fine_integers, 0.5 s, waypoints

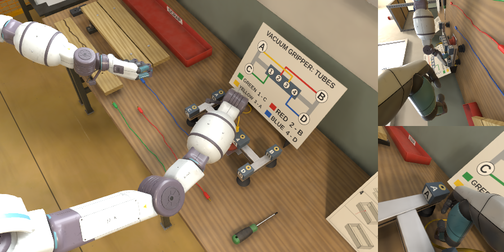R 990 5 16, 0 5 -100, 82 58 3, 9, tips 25 37 133, 26 79 135, 8 54 93. L 754 295 194, 88 24 -41, -31 95 -10, 9, tips 24 -37 133, 26 -79 136, 8 -54 92. Camera 321 -635 1229, 32 46 -83, 82 -57 0
99032,461,1622,-14379,-27717,-716,930,2465,3709,13278,2626,7926,13520,841,5430,9290,75420,29454,19426,-3786,19589,998,888,2398,-3739,13326,2622,-7901,13551,839,-5433,9238

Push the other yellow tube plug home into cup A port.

99071,478,52,-14381,-27713,-719,714,2392,3945,13287,2626,7633,13471,843,5443,9330,75419,29462,19424,-3787,19591,999,923,2347,-3749,13328,2617,-7889,13553,838,-5482,9211
